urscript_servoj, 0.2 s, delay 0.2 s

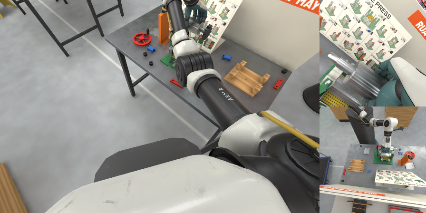R joints 64 2 50 -28 -92 47, 667 -330 230, -7 1 -100, 57 -82 -5, 43, tips 15 19 124, 21 76 125, 4 77 125, -12 79 122, -27 80 109. Torso joints 356. Base. Camera 74 -19 637, 44 -12 -89, -25 -97 1
servoj([1.1200, 0.0327, 0.8692, -0.4843, -1.6083, 0.8167])
rq_move(141)
set_thumb([0.015, 0.019, 0.124])
set_index([0.021, 0.076, 0.125])
set_middle([0.004, 0.077, 0.125])
set_ring([-0.012, 0.079, 0.122])
set_little([-0.027, 0.080, 0.109])
set_torso([0.356])
set_base([0.000, 0.000, 0.0000])

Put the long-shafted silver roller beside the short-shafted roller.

servoj([1.0875, 0.0215, 0.8589, -0.5009, -1.5687, 0.8448])
rq_move(182)
set_thumb([0.015, 0.061, 0.108])
set_index([0.020, 0.052, 0.119])
set_middle([0.005, 0.062, 0.121])
set_ring([-0.011, 0.072, 0.120])
set_little([-0.027, 0.076, 0.109])
set_base([0.000, 0.000, -0.0002])
